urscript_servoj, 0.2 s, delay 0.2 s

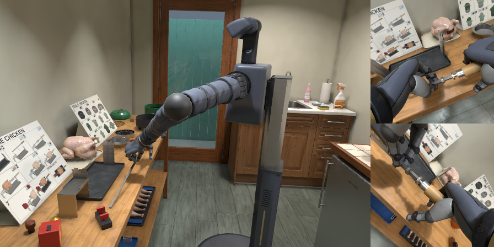R joints 56 -4 -88 72 13 -62 56, 547 173 68, 23 -6 -97, 83 53 16, 31, tips 56 -4 119, 21 47 122, 6 37 102, -9 35 101, -21 41 101. L joints 75 72 -111 114 20 -36 109, 499 301 92, 12 -35 -93, -95 -32 0, 1, tips 14 -34 124, 24 -50 125, 8 -52 124, -10 -43 56, -22 -42 51. Torso joints 817. Base. Camera -153 1312 613, 35 -90 -27, -93 -38 4
servoj([0.9783, -0.0742, -1.5328, 1.2633, 0.2202, -1.0757, 0.9752]) # right
rq_move(173) # right
set_thumb([0.056, -0.004, 0.119]) # right
set_index([0.021, 0.047, 0.122]) # right
set_middle([0.006, 0.037, 0.102]) # right
set_ring([-0.009, 0.035, 0.101]) # right
set_little([-0.021, 0.041, 0.101]) # right
servoj([1.3020, 1.2622, -1.9414, 1.9903, 0.3459, -0.6253, 1.9083]) # left
rq_move(251) # left
set_thumb([0.014, -0.034, 0.124]) # left
set_index([0.024, -0.050, 0.125]) # left
set_middle([0.008, -0.052, 0.124]) # left
set_ring([-0.010, -0.043, 0.056]) # left
set_little([-0.022, -0.042, 0.051]) # left
set_torso([0.817])
set_base([0.000, 0.000, 0.0000])

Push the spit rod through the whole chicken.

servoj([0.9781, -0.0737, -1.5329, 1.2648, 0.2197, -1.0765, 0.9757]) # right
rq_move(197) # right
set_thumb([0.056, -0.004, 0.118]) # right
set_index([0.020, 0.039, 0.116]) # right
set_middle([0.006, 0.027, 0.084]) # right
set_ring([-0.008, 0.024, 0.083]) # right
set_little([-0.015, 0.028, 0.088]) # right
servoj([1.3028, 1.2643, -1.9413, 1.9926, 0.3456, -0.6245, 1.9074]) # left
rq_move(255) # left
set_thumb([0.018, -0.071, 0.106]) # left
set_index([0.017, -0.030, 0.114]) # left
set_middle([0.004, -0.036, 0.115]) # left
set_ring([-0.010, -0.042, 0.056]) # left
set_little([-0.021, -0.041, 0.051]) # left
